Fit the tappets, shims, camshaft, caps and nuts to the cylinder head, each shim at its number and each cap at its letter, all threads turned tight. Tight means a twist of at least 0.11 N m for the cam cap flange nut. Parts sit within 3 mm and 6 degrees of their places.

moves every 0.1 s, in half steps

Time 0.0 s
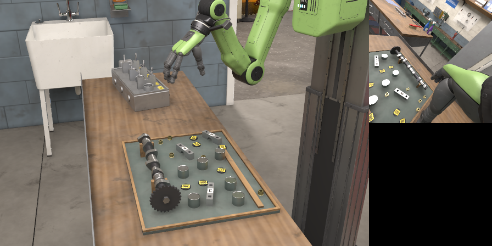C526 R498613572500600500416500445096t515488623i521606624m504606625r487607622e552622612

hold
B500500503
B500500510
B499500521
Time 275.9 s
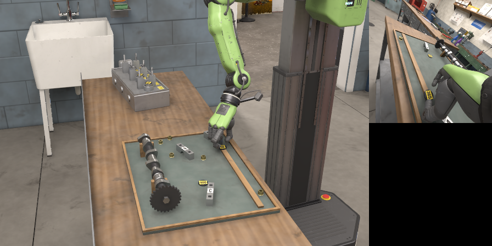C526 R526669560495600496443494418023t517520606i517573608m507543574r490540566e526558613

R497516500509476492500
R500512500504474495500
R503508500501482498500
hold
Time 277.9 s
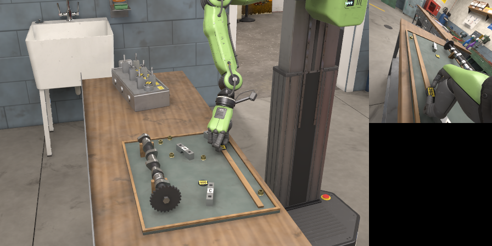C526 R526672560500600500457500410012t517529606i517568607m507543573r490540565e524562620

hold
Rt501504498i501497499m500500497r500500497
Rt500502499i500498500m500500497r500500497
Rm500500497
Rm500500497r500501498
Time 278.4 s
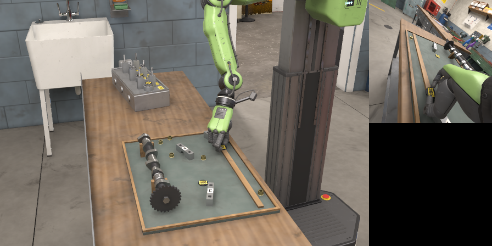C526 R526672560500600500457500410012t517528606i517567607m507544569r490540561e524562620

hold
hold
hold
hold
hold
R500500500
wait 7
R500498500
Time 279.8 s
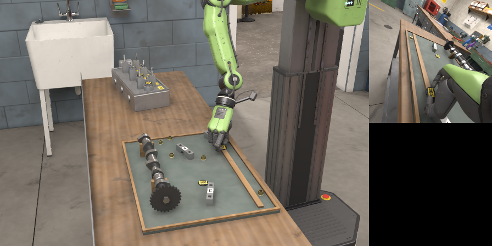C526 R526672560500600500457500410012t517528606i517567607m507544567r490541559e524562620

hold
Rt501503499
hold
hold
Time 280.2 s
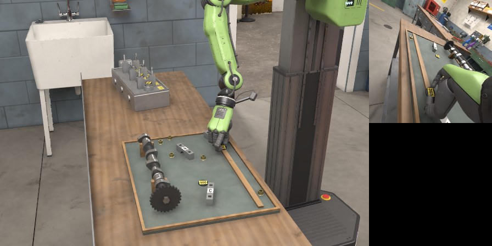C526 R526672560499600500457500410012t518528606i517567608m507544567r490541559e524561619

hold
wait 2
Rt500502500i500499500
Rt499500500i500499500
Rt500498500i500502500
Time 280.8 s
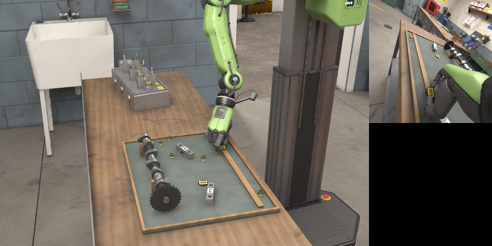C526 R526672560499600500457500410012t517528607i517567608m507544567r490541559e524561619

Rt500496501i500503500
Rt500495500i499505500
Rt499494501i499505500m500500503r500499502
Rt499495500m500500505r500499504
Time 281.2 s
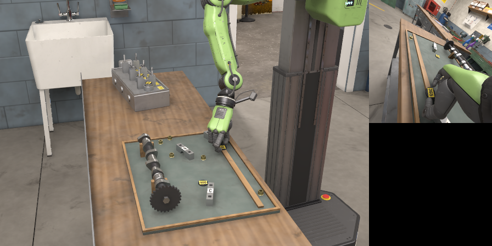C526 R526672560499600500457500410021t517523607i517572608m507543568r490541560e524561619

Rt499497500m500500506r500499505
Rr500500504
Rm499500503r500500503
hold
hold
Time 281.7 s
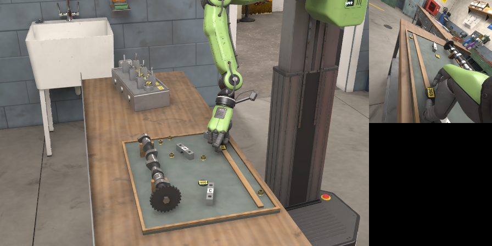C526 R526672560499600500457500410023t516521607i516573608m506543574r490540566e524561619

R502494501e499496507
R502480501e499484507
R500464500e500466503
R499456502e500456500
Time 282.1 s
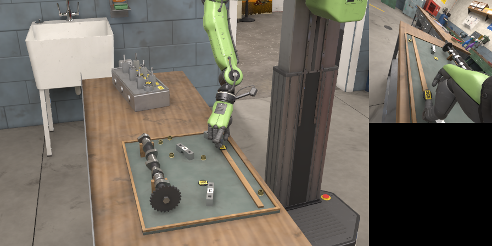C526 R526667560500600500457500410023t516521607i516573608m506543574r490540566e524558620

R500458503e500460503
R502470501e499472504
hold
hold
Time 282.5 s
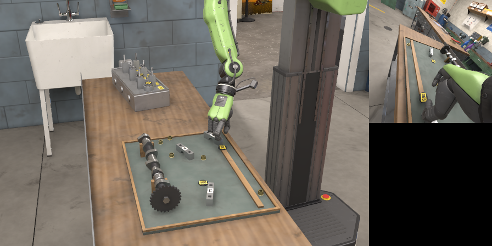C526 R526662560500600500457500410023t516521607i516573608m506543574r490540566e524551620

hold
hold
hold
B502500498
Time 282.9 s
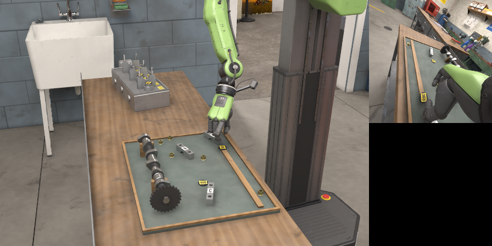C526 R526662560500600500457500410023t516521607i516573608m506543574r490540566e524552620

B512500489
B528499474
R500502497 B542498460
R501504493 B548498456
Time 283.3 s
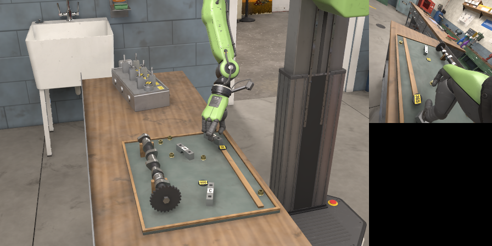C526 R521661559500600500451500413023t516521607i516573608m506543574r490540566e523552618

B546498460
B535499468
B519500482
R500496506498500499500
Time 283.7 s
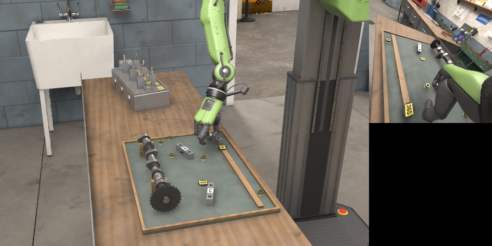C526 R515662555500600501443500418023t516521607i516573608m506543574r490540566e523552615

hold
hold
R501500498
hold
